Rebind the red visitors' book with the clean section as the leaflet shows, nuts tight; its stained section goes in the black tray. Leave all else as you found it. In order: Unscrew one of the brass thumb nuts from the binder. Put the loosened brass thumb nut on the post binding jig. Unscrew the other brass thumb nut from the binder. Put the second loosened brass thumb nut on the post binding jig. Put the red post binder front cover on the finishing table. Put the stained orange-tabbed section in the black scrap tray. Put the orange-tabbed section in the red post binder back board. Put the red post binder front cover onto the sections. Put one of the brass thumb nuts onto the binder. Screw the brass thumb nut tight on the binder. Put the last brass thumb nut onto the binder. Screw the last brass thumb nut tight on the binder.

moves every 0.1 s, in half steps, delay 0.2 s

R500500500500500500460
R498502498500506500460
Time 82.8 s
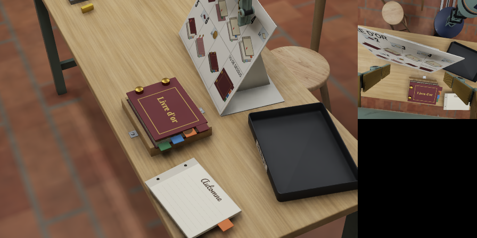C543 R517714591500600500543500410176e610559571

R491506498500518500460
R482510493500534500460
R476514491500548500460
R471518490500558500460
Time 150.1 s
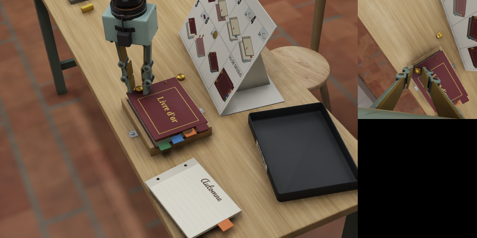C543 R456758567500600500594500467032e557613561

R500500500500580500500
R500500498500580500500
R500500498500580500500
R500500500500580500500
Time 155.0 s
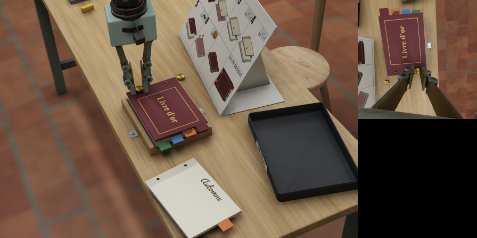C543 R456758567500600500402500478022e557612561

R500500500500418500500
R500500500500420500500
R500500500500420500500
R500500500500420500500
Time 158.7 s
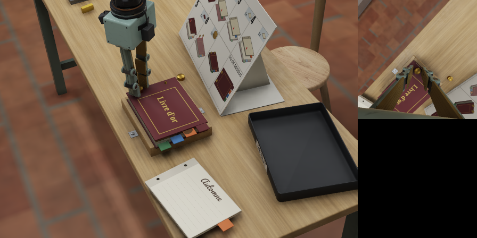C543 R456758567500600500555500584032e557613561

R500500500500580500500
R500500500500580500500
R500500500500580500500
R500500500500580500500
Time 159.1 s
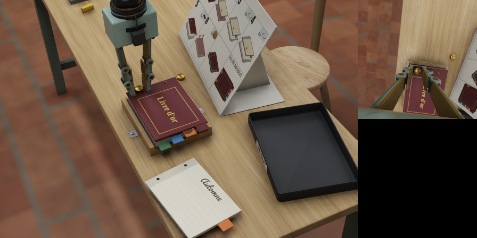C543 R456758567500600500590500543032e557613561

R500500500500580500500
R500500500500580500500
R500500500500582500500
R500500500500582500500
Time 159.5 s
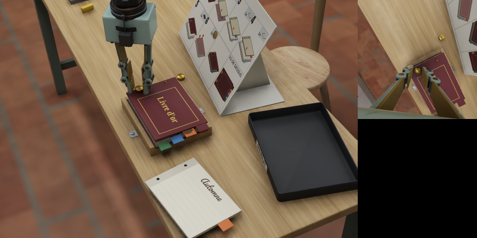C543 R456758567500600500597500475032e557613561

R500500500500580500500
R500500500500580500500
R500500500500580500500
R500500500500580500500
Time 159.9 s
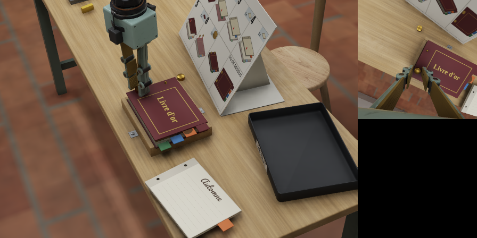C543 R456758567500600500563500423032e557612561

R500500500500580500500
R500500500500580500500
R500500500500580500500
R500500500500580500500
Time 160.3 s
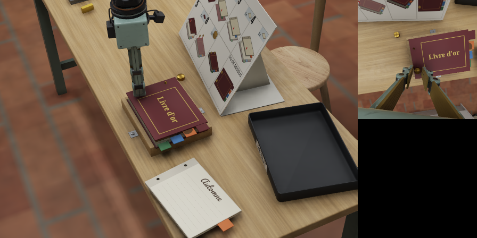C543 R456758567500600500506500400032e557612561

R500500500500582500500
R500500500500582500500
R500500500500580500500
R500500500500580500500
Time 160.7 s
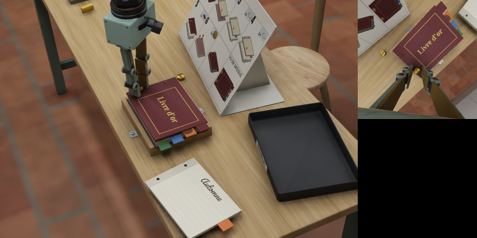C543 R456758567500600500446500416032e557612561

R500500500500580500500
R500500500500580500500
R500500500500580500500
R500500500500580500500
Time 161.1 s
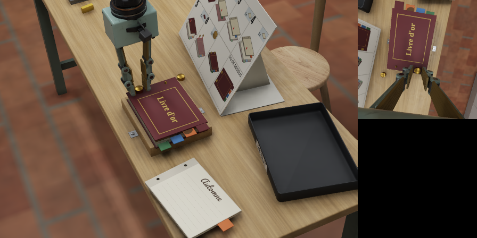C543 R456758567500600500407500463032e557612561

R500500500500582500500
R500500500500580500500
R500500500500580500500
R500500500500580500500
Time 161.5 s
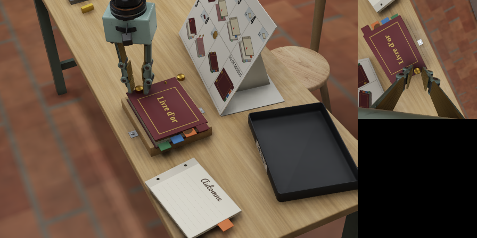C543 R456758567500600500403500524032e557613561

R500500500500580500500
R500500500500580502500
R500500500500582502500
R502500498500582500500
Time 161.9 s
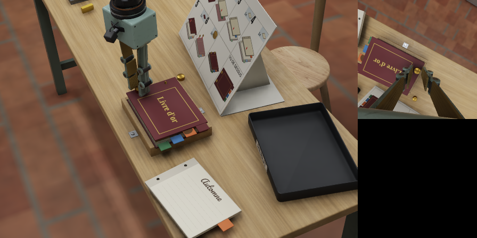C543 R456758567500600500429500571032e557613561

R500500500500568500500
R500500500500534500500
R500500500500508500500
hold
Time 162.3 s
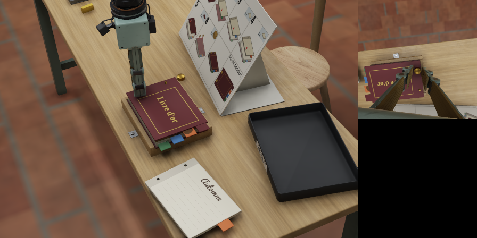C543 R456758567500600500484500599032e557612561

hold
R500498500500500500478
hold
R500500500
hold
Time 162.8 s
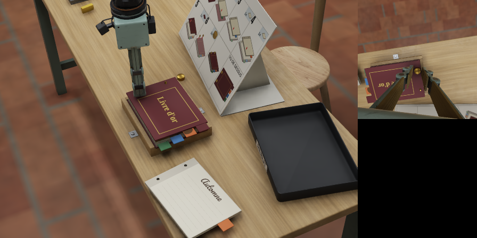C543 R456758567500600500485500599032e557612561

hold
hold
R500500500500486500500
R500500500500454500500
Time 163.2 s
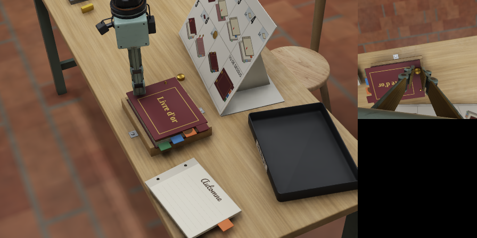C543 R456758567500600500485500599022e557612561

R500500500500430500500
R500500500500420500500
R500500500500420500500
R500500500500420500500
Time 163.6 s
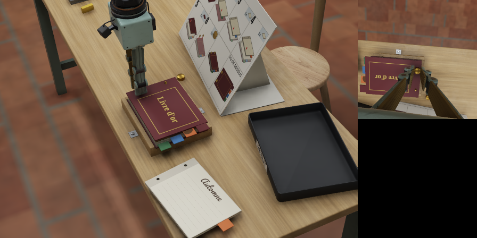C543 R456758567500600500462500593022e557612561

R500500500500418500500
R500500500500418500500
R500500500500420500500
R500500500500420500500
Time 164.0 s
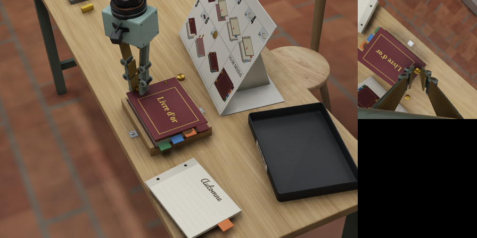C543 R456758567500600500415500553022e557612561

R500500500500420500500
R500500500500420500500
R500500500500418500500
R500500500500418500500
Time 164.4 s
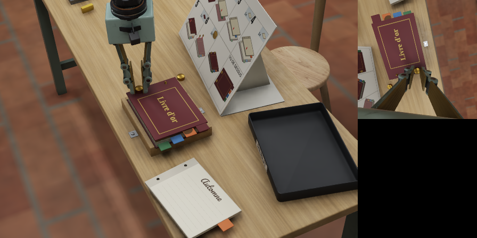C543 R456758567500600500401500486022e557612561

R500500500500420500500
R500500500500420500500
R500500500500420500500
R500500500500420500500
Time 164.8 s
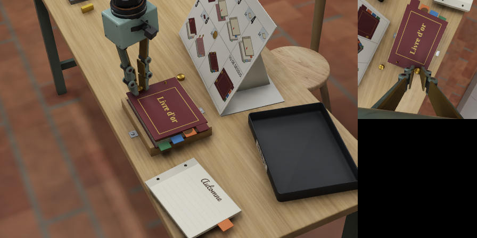C543 R456758567500600500423500436022e557612561

R500500500500420500500
R500500500500418500500
R500500500500418500500
R500500500500420500500
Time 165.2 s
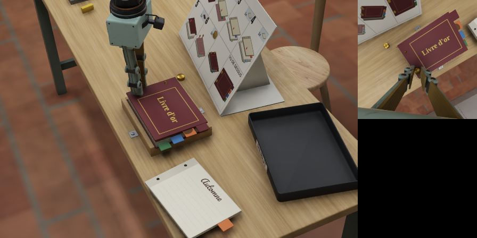C543 R456758567500600500482500402022e557612561

R500500500500420500500
R500500500500420500500
R500500500500420500500
R500500500500418500500
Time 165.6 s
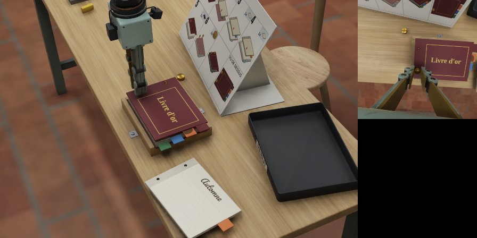C543 R456758567500600500543500410022e557612561

R500500500500418500500
R500500500500420500500
R500500500500420500500
R500500500500420500500
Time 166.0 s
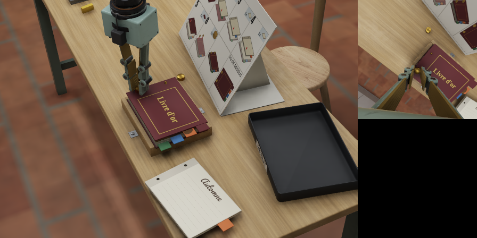C543 R456758567500600500584500446022e557612561

R500500500500420500500
R500500500500420500500
R500500500500418500500
R500500500500418500500
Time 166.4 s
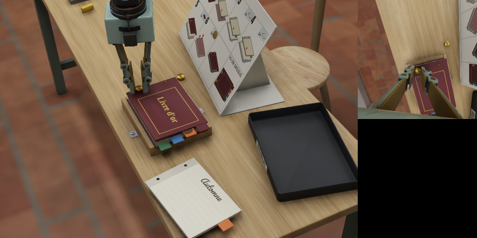C543 R456758567500600500600500505022e557612561

R500500500500420500500
R500500500500420500500
R500500500500420500500
R500500500500422500500
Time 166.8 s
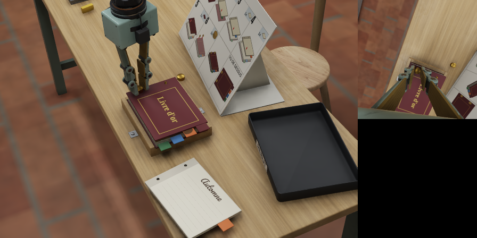C543 R456758567500600500573500568022e557612561

R500500500500448500500
R500500500500480500500
hold
hold
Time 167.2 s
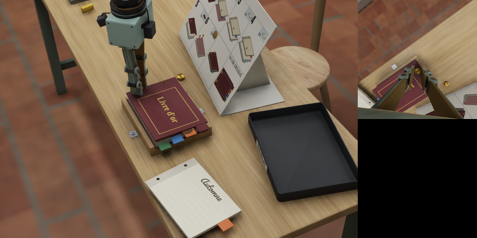C543 R456758567500600500528500596022e557612561

R500500500500500500510
hold
hold
hold
R500500500500514500500
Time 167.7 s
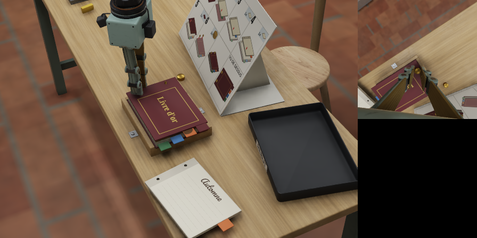C543 R456758567500600500526500596026e557612561

R500500500500546500500
R500500500500570500500
R500502500500580500500
R500502500500580500500
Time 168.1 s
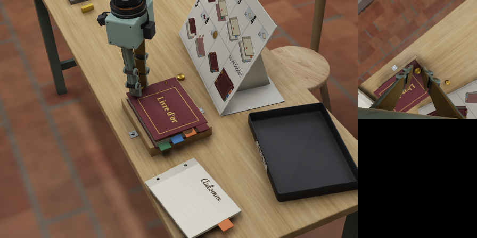C543 R456758567500600500541500591032e557612561

R500500500500580500500
R500498500500580500500
R500500500500580500500
R500500500500580500500
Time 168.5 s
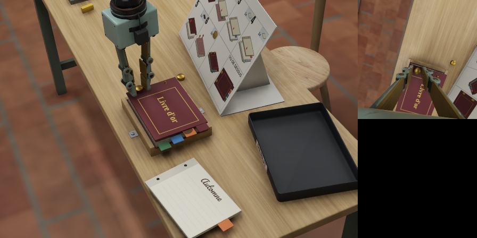C543 R456758567500600500586500550032e557612561

R500500500500580500500
R500500500500580500500
R500500500500580500500
R500500500500580500500
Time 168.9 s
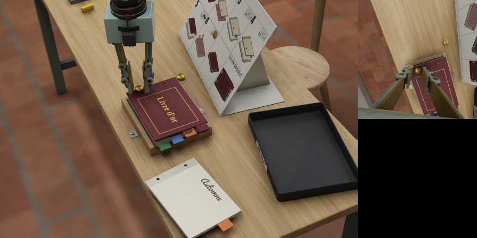C543 R456758567500600500600500491032e557612561

R500500500500580500500
R500500500500580500500
R500500500500580500500
R500500500500580500500
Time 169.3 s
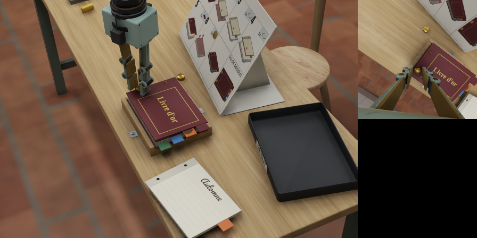C543 R456758567500600500580500441032e557612561

R500500500500562500500
R500500500500528500500
hold
hold
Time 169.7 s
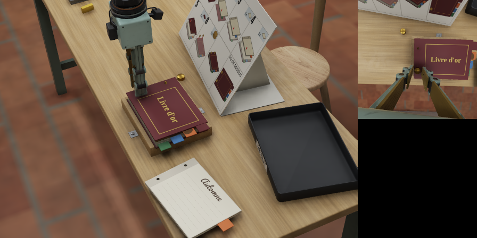C543 R456758567500600500528500404032e557612561

R500500500500500500478
R500500500500500500500
hold
hold
hold
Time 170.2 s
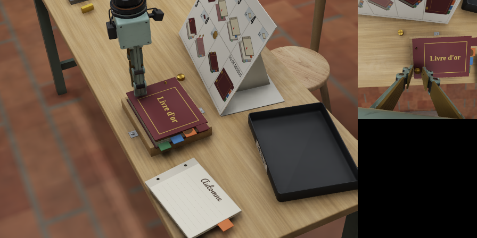C543 R456758567500600500526500403029e557612561

hold
R500500500500494500500
R500500500500466500500
R500500500500434500500
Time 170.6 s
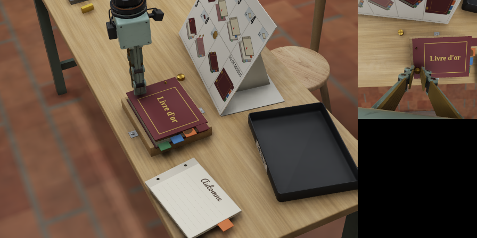C543 R456758567500600500526500403022e557612561

R500500500500422500500
R500500500500420500500
R500500500500420500500
R500500500500420500500
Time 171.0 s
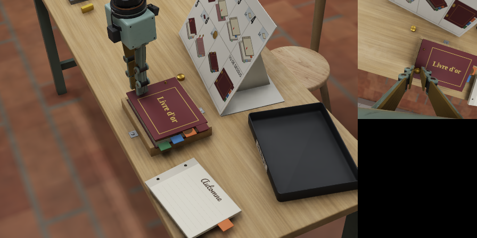C543 R456758567500600500563500422022e557612561

R500500500500420500500
R500500500500420500500
R500500500500420500500
R500500500500420500500
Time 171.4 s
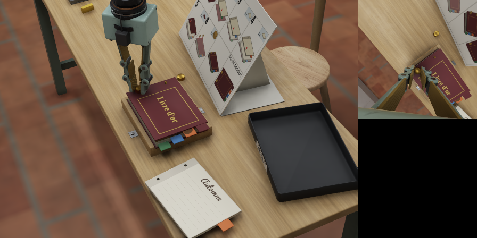C543 R456758567500600500596500473022e557612561

R500500500500420500500
R500500500500420500500
R500500500500420500500
R500500500500420500500
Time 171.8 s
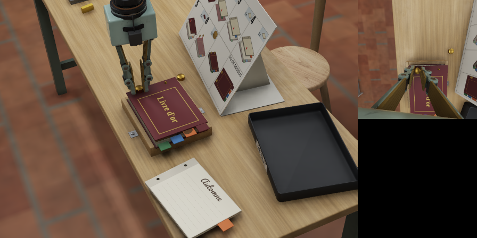C543 R456758567500600500594500534022e557612561

R500500500500420500500
R500500500500420500500
R500500500500430500500
R500496500500460500500
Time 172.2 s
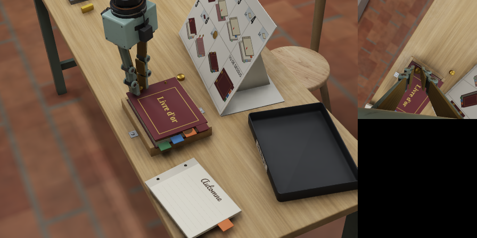C543 R456758567500600500556500583022e557612561

R500494500
hold
hold
R498482500500502500500
